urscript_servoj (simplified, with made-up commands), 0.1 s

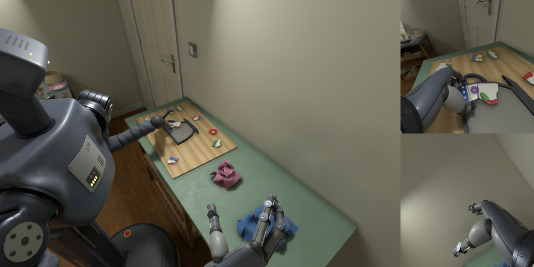R joints 17 28 14 126 -97 49 -136, 498 -191 1255, 23 97 -4, 89 -19 41, 96, tips 15 -12 123, 21 106 124, 4 106 125, -13 107 122, -28 104 102. L joints -25 13 38 114 -19 -78 105, 245 622 825, 37 33 -87, 54 -84 -9, 28, tips 15 -17 124, 14 -77 125, 6 -44 67, -10 -41 60, -22 -40 55. Torso joints 735. Camera 425 -370 1594, 2 76 -65, 100 -5 -3
right: servoj([0.2988, 0.4926, 0.2416, 2.1948, -1.6985, 0.8585, -2.3655])
right: rq_move(0)
right: set_thumb([0.015, -0.012, 0.123])
right: set_index([0.021, 0.106, 0.124])
right: set_middle([0.004, 0.106, 0.125])
right: set_ring([-0.013, 0.107, 0.122])
right: set_little([-0.028, 0.104, 0.102])
left: servoj([-0.4444, 0.2341, 0.6707, 1.9984, -0.3345, -1.3566, 1.8326])
left: rq_move(181)
left: set_thumb([0.015, -0.017, 0.124])
left: set_index([0.014, -0.077, 0.125])
left: set_middle([0.006, -0.044, 0.067])
left: set_ring([-0.010, -0.041, 0.060])
left: set_little([-0.022, -0.040, 0.055])
set_torso([0.735])

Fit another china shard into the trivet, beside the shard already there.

left: rq_move(174)
left: set_thumb([0.015, -0.015, 0.124])
left: set_index([0.014, -0.078, 0.125])
left: set_middle([0.006, -0.044, 0.068])
left: set_little([-0.021, -0.040, 0.055])
